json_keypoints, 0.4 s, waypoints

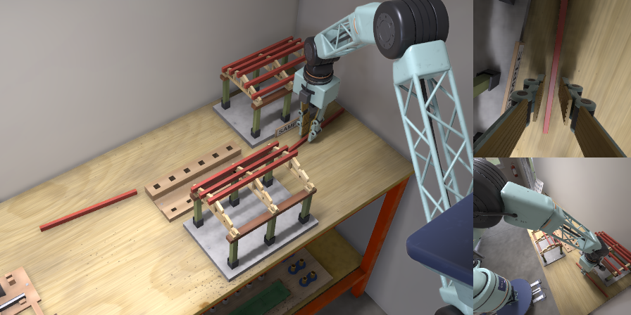R 837 -279 22, 0 0 -100, -99 -15 0, 26. Base. Camera -61 730 1379, 52 -41 -75, -60 -80 3
{"arm": {"points": [836.7, -278.6, 141.9, 859.2, -275.3, 21.8, 814.0, -281.9, 21.9]}, "base": [0.0, 0.0, 0.000]}

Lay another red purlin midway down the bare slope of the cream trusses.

{"arm": {"points": [836.8, -277.8, 128.8, 859.3, -275.1, 8.8, 814.1, -281.6, 8.8]}, "base": [-0.3, 0.0, 0.000]}
